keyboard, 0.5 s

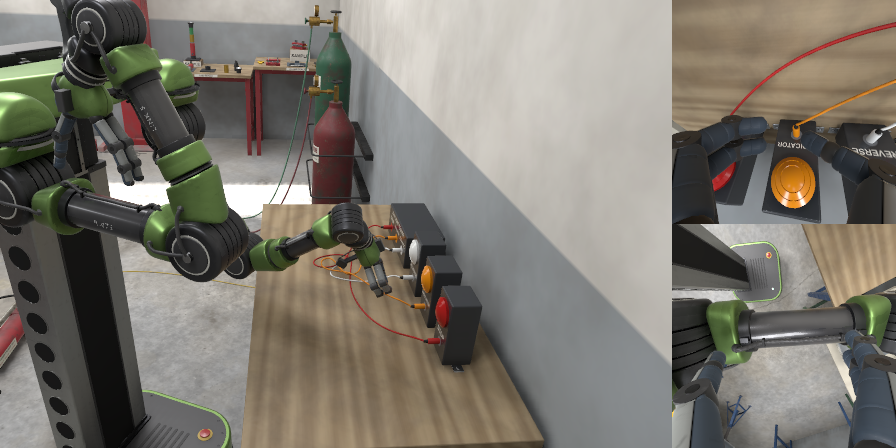R -383 304 787, 0 100 0, 95 0 -32, 126, tips 0 -75 146, 12 74 147, -12 74 147. L 161 713 1079, 47 87 -13, 9 10 99, 32, tips 0 25 130, 12 -24 131, -12 -24 130. Base. Camera 1614, 2 44 90, 100 -5 0

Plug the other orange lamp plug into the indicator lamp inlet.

L> a15 r7 w3 k1 q1 l3 x1
